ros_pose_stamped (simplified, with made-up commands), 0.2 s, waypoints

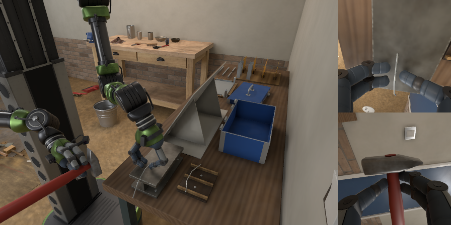R 401 -228 159, 96 -25 12, -12 3 99, 14, tips 0 -17 145, 12 13 146, -12 14 146. L 495 -67 64, -6 -15 -99, 100 5 -6, 13, tips 0 16 130, 12 -15 131, -12 -15 130. Base. Camera 802 -466 551, -42 76 -50, 88 48 -2
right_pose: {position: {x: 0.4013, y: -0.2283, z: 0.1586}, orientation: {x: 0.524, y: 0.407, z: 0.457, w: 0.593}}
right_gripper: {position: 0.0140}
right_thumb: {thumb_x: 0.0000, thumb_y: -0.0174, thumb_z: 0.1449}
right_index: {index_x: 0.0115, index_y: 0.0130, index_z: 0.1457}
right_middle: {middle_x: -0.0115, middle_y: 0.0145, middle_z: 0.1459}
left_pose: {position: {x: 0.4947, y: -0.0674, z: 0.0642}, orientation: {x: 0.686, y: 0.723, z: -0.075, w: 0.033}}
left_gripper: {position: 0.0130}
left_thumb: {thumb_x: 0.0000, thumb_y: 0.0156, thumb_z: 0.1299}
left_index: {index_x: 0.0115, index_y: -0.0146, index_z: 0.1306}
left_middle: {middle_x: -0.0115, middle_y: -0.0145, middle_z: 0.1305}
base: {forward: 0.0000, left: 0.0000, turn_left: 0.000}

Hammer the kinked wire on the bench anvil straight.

right_pose: {position: {x: 0.4017, y: -0.2285, z: 0.1592}, orientation: {x: 0.526, y: 0.411, z: 0.454, w: 0.590}}
right_gripper: {position: 0.0003}
right_thumb: {thumb_x: 0.0000, thumb_y: 0.0093, thumb_z: 0.1325}
right_index: {index_x: 0.0115, index_y: -0.0107, index_z: 0.1330}
right_middle: {middle_x: -0.0115, middle_y: -0.0087, middle_z: 0.1344}
left_pose: {position: {x: 0.4947, y: -0.0675, z: 0.0650}, orientation: {x: 0.686, y: 0.723, z: -0.075, w: 0.033}}
left_gripper: {position: 0.0030}
left_thumb: {thumb_x: 0.0000, thumb_y: 0.0095, thumb_z: 0.1299}
left_index: {index_x: 0.0115, index_y: -0.0096, index_z: 0.1306}
left_middle: {middle_x: -0.0115, middle_y: -0.0095, middle_z: 0.1305}
base: {forward: -0.0002, left: -0.0001, turn_left: 0.000}
